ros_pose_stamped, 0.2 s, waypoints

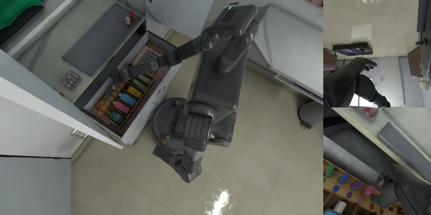R 558 -54 649, 1 -1 -100, 96 -28 1, 19, tips 15 23 124, 15 71 126, 7 43 72, -10 40 63, -22 39 57. L -105 311 616, -92 -21 34, 40 -45 80, 96, tips 15 12 123, 21 -106 124, 4 -106 125, -13 -107 122, -28 -104 102. Base. Camera 159 400 1815, 2 -30 -95, -95 -30 7
right_pose: {position: {x: 0.5580, y: -0.0539, z: 0.6489}, orientation: {x: 0.799, y: 0.602, z: 0.002, w: 0.006}}
right_gripper: {position: 0.0189}
right_thumb: {thumb_x: 0.0150, thumb_y: 0.0232, thumb_z: 0.1245}
right_index: {index_x: 0.0148, index_y: 0.0712, index_z: 0.1257}
right_middle: {middle_x: 0.0066, middle_y: 0.0430, middle_z: 0.0719}
right_ring: {ring_x: -0.0097, ring_y: 0.0402, ring_z: 0.0634}
right_little: {little_x: -0.0219, little_y: 0.0394, little_z: 0.0570}
left_pose: {position: {x: -0.1050, y: 0.3106, z: 0.6161}, orientation: {x: 0.533, y: -0.219, z: -0.666, w: 0.475}}
left_gripper: {position: 0.0960}
left_thumb: {thumb_x: 0.0151, thumb_y: 0.0120, thumb_z: 0.1231}
left_index: {index_x: 0.0211, index_y: -0.1057, index_z: 0.1242}
left_middle: {middle_x: 0.0040, middle_y: -0.1062, middle_z: 0.1253}
left_ring: {ring_x: -0.0125, ring_y: -0.1069, ring_z: 0.1216}
left_little: {little_x: -0.0281, little_y: -0.1044, little_z: 0.1022}
base: {forward: 0.0000, left: 0.0000, turn_left: 0.000}

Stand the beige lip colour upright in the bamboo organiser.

right_pose: {position: {x: 0.5693, y: -0.1237, z: 0.6989}, orientation: {x: 0.796, y: 0.605, z: -0.001, w: 0.002}}
right_gripper: {position: 0.0193}
right_thumb: {thumb_x: 0.0146, thumb_y: 0.0227, thumb_z: 0.1245}
right_index: {index_x: 0.0145, index_y: 0.0716, index_z: 0.1256}
right_middle: {middle_x: 0.0066, middle_y: 0.0431, middle_z: 0.0730}
right_ring: {ring_x: -0.0097, ring_y: 0.0402, ring_z: 0.0653}
right_little: {little_x: -0.0208, little_y: 0.0394, little_z: 0.0595}
left_pose: {position: {x: -0.1049, y: 0.3097, z: 0.6166}, orientation: {x: 0.535, y: -0.221, z: -0.664, w: 0.473}}
